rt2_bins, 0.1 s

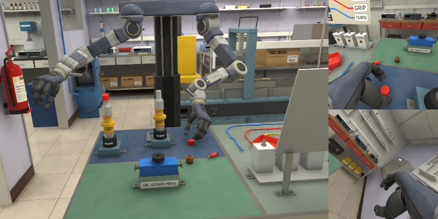R 588 -563 227, 48 -33 -82, 84 -11 53, 48, tips 15 15 124, 24 78 126, 6 78 125, -10 40 66, -22 39 60. L 560 -4 46, 25 -50 -83, -90 -44 0, 44, tips 15 -17 125, 24 -77 125, 6 -77 125, -10 -40 66, -22 -39 60. Base. Camera 1572 -254 488, -94 13 -30, 14 99 -3

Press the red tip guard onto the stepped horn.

0 128 128 124 128 128 128 128 128 128 128 128 128 128 128 128 128 128 128 128 128 128 128 128 128 128 128 128 128 136 128 128 128 128 128 128 128 128 128 128 128 128 128 128 128 128 128 128
